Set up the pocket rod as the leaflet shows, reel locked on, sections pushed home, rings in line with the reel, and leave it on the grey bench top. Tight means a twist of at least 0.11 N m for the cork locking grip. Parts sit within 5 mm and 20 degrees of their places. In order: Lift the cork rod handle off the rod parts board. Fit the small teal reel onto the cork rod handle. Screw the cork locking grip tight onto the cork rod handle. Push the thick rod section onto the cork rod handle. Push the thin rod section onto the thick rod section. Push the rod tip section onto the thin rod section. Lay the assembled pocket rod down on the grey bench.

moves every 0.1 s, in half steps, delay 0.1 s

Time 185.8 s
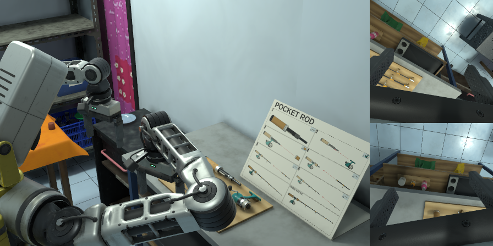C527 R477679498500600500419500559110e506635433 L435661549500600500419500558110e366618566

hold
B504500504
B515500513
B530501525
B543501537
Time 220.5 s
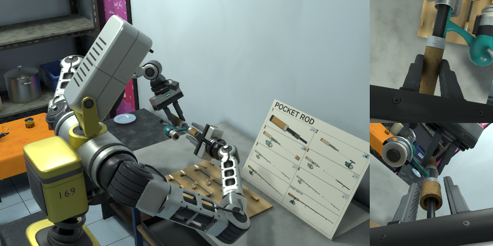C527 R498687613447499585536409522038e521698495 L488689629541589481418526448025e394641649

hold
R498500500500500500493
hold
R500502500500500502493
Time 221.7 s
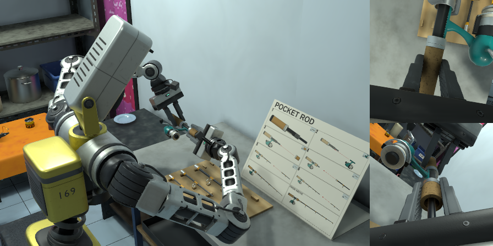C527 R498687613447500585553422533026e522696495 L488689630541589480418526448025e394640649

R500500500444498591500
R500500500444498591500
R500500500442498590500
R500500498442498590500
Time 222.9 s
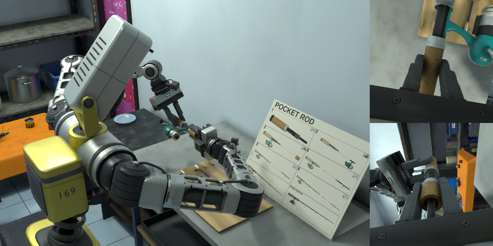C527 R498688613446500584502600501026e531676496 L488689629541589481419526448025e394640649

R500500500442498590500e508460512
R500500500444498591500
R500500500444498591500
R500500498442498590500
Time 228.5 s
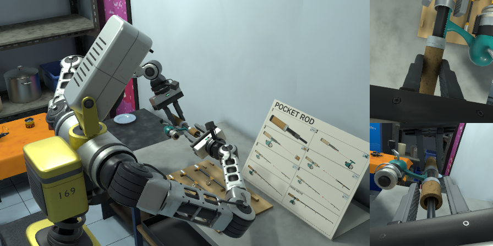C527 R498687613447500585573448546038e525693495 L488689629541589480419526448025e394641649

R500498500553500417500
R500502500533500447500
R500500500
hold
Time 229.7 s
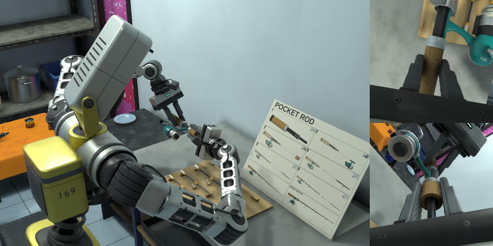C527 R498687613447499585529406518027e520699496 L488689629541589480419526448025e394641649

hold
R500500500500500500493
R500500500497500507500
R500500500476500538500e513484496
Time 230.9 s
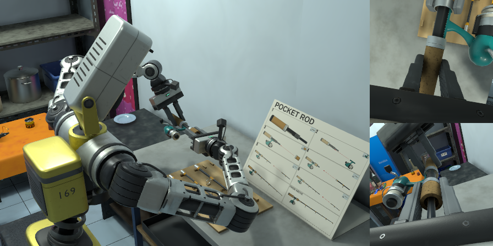C527 R498688613447500585582523552027e527687495 L488689629541589481419526448025e394640649

R498500500444498589500
R498500500444498589500
R500500500444498591500
R500500500442498590500
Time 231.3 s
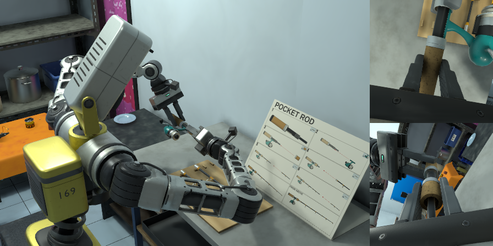C527 R498688613447500585543586527027e530681495 L488689629541589481419526448025e394640649

R500500500442498590500e511462508
R498500500444500591500
R498500500444500591500
R500500500444498591500
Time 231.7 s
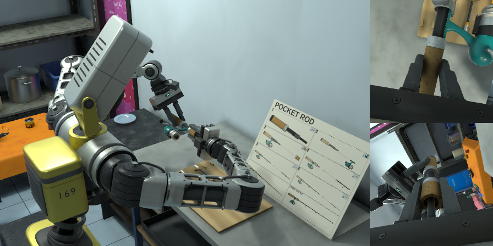C527 R498688613446500584476596485026e532674496 L488689629541589480418526448025e394641649

R500500500444498591500
R500500500442498589500
R500500500442498589500e504460513
R498500500442498590500
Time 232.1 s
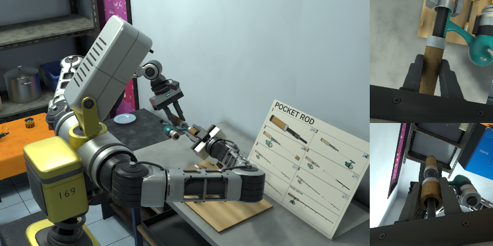C527 R498687613446499584425546452026e533668498 L488689629541589480419526448025e394641649

R498500500442500590500
R498500500444498591500
R500500500444498591500
R500500500444498591500e499462518
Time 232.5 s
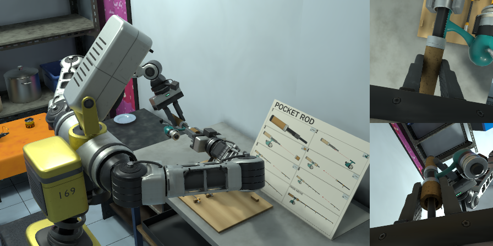C527 R498688614447499585421466449027e533661500 L488689629541589480419526448025e394640649

R498500500444498591500
R498500500444498591500
R500498500444498591500
R500500500444498591500
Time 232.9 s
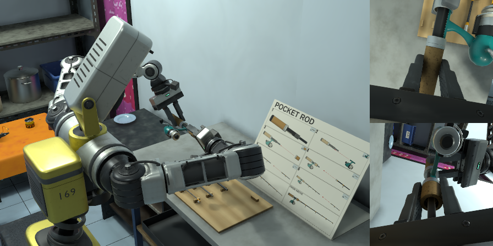C527 R498688614447499585466409478027e533654503 L488689629541589481419526448025e394641649

R500500500444498591500e492468519 L500500500
R500500500443498593500
R500500500447500585500
R500500500465500554500
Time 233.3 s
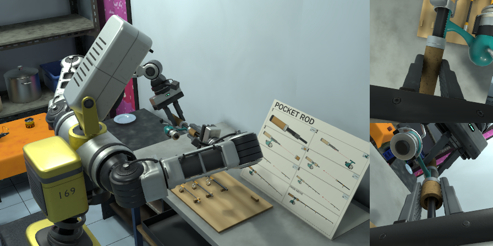C527 R498688614447500585531407519027e531648507 L488689629540589480418525448025e394640649

R498500500488500520500 L500500500500500498500
L500498500
hold
R500498500500500502512 L500498498501500496500
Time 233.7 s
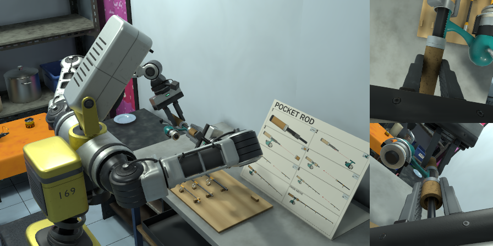C527 R498688614447500585545415528026e531647508 L488689629540589480418525448025e394641649

hold
L500500500
hold
R500500500500500498500 L500500502
R500500498509500485500 L493498513
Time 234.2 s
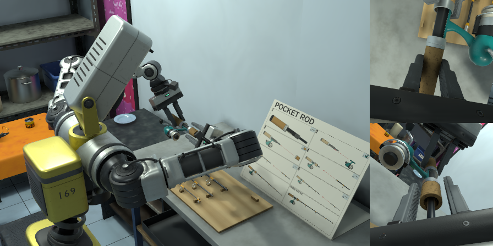C527 R498687614447499585546416528038e531647508 L488689629542589480419527448025e393641649

R503500496521500467500 L483498525500500502500
R503502493532500449500e504508489 L471498545
R506502491541500435500 L464500558
R506500489545500427500 L471508553
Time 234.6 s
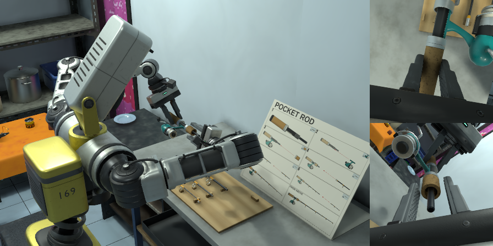C527 R498688613447499585525404515038e531648506 L485689635541589481418527449025e390642649

R509498487545500425500 L486520542498500502500
R509500485547500426500 L504538529
R509502485547500426500e507518477 L519552520497498504500
R509502487545502427500e506518479 L528562516
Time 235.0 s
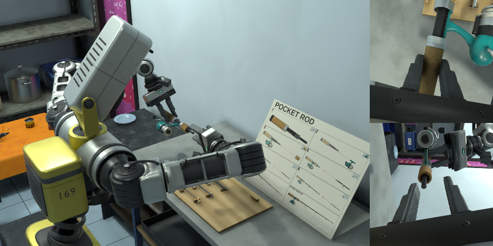C527 R500687610446499584470406481038e533652501 L481694645541589479418525448025e387646649

R509498487547502428500e507520477 L530566514497500504500
R507500485547500426500 L528564514
R509502485545500425500 L526558513498500502500
R507498487545500425500 L520540510500500502500
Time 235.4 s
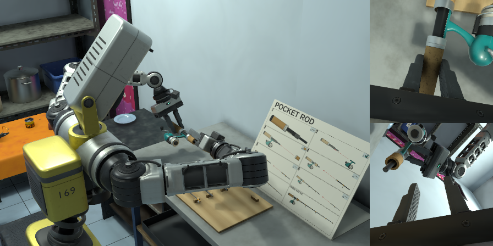C527 R502688607447499585428448454038e534657496 L487708648538590478418522448025e396648651

R507500487545500425500 L511526506500500502500
R506502489545500425500 L506510503
R506506491541498425493
R505512495534496419500e501494494 L500498500
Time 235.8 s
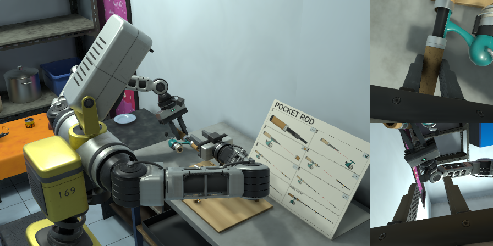C527 R503688605447500585416512447038e535662491 L490715650537590478418521447025e400650651

R504520499525494413495e502470500
R500530502516488409500 Le504490499
R499536504508482406500
R501540504504476405500
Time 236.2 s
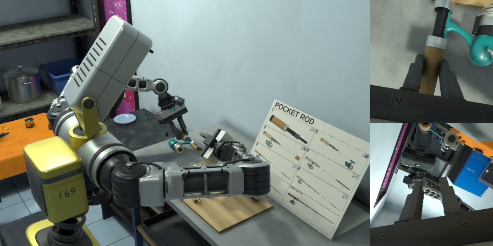C527 R504692604447518583447569451026e535657491 L490715650537590478418521447025e400649651

R501540504504468407500
R502538502501460411500
R504538501499454412500
R506536501498448416500
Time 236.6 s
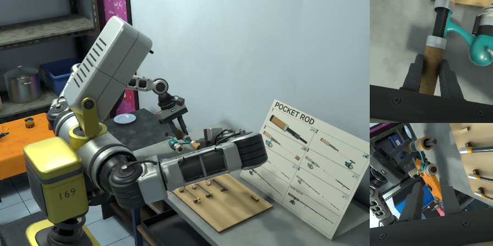C527 R504701605453551572516585450026e532641500 L490714650537590478418521448025e400649651

R504536499495442422500
R504536499492438427500
R504536499489432431500e452462568
R505532497488428437500
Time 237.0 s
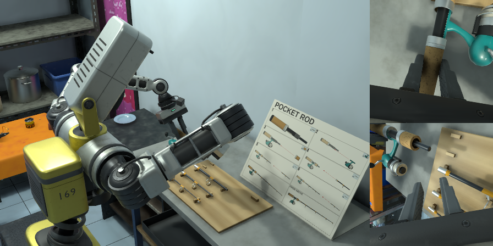C527 R505709605466578552579554471026e523630514 L490714650537590478418521447025e400649651

R505526497491424443500
R504520499497422455500
R502512500503424464500
R500506498507438475500
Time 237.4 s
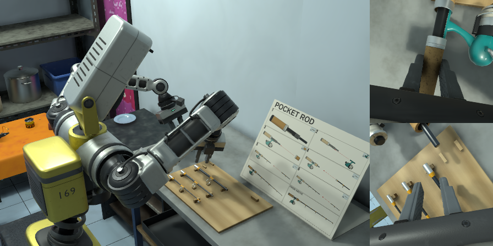C527 R506715604479593531597514522026e516628525 L490715650537590478418521447025e400648651

R498502500507454485500
R498500500503476493500
R500500500
hold
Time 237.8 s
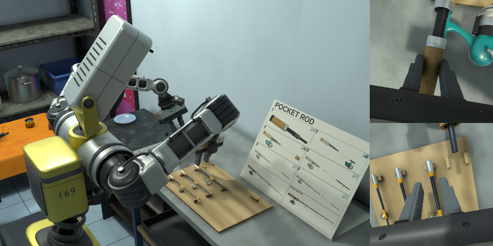C527 R507716604482594528584500555026e517630525 L490714650537590478418521448025e400648651

hold
R500514500
R500530500
R500540500e500520510
